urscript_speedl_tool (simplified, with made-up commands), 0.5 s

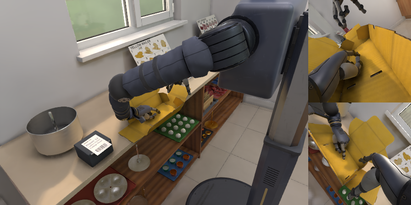R 95 531 968, -8 100 4, -95 -9 28, 96, tips 15 -12 123, 24 102 126, 6 106 125, -10 40 66, -21 39 60. L -68 668 906, 25 92 28, -59 38 -71, 0, tips 33 -78 95, 29 -110 122, 5 -40 64, -10 -37 59, -22 -37 54. Base. Camera 1433, -4 52 85, 100 8 0

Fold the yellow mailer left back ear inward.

right: speedl(in_tool([0.101, 0.011, 0.130, 0.02, -0.12, 0.49]), a=5)
right: rq_move(0)
right: set_thumb([0.000, 0.000, 0.000])
right: set_index([0.000, 0.000, 0.000])
right: set_middle([0.000, 0.000, 0.000])
right: set_ring([0.000, 0.000, 0.000])
right: set_little([0.000, 0.000, 0.000])
left: speedl(in_tool([0.000, 0.000, 0.000, 0.00, 0.00, 0.00]), a=5)
left: rq_move(255)
left: set_thumb([0.000, 0.000, 0.000])
left: set_index([0.000, 0.000, 0.000])
left: set_middle([0.000, 0.000, 0.000])
left: set_ring([0.000, 0.000, 0.000])
left: set_little([0.000, 0.000, 0.000])
set_base([0.000, 0.000, 0.000])
